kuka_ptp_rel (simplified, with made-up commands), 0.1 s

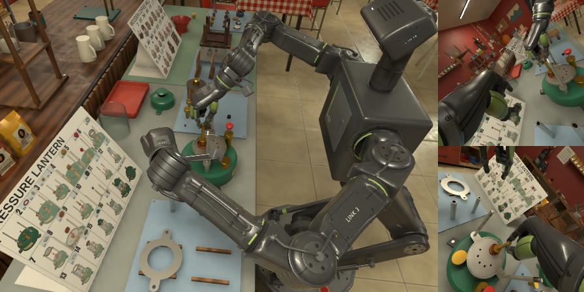R joints 103 27 -91 108 68 -70 61, 493 1 195, 5 2 -100, 90 43 6, 0, tips 12 38 124, 16 57 126, 7 44 70, -9 40 63, -21 40 57. L joints 84 52 -66 80 123 -63 -44, 563 191 244, 14 -36 -92, -36 85 -39, 24, tips 15 -20 124, 15 -74 125, 7 -44 74, -10 -40 66, -21 -39 60. Torso joints 339. Base. Camera 408 705 808, 3 -71 -71, -99 -9 5

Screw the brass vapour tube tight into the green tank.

R: GRIP(2.5)
R: SET_thumb({thumb_x -0.6, thumb_y -5.1, thumb_z 0.8})
R: SET_index({index_x -2.0, index_y 6.0, index_z -0.1})
L: GRIP(23.4)
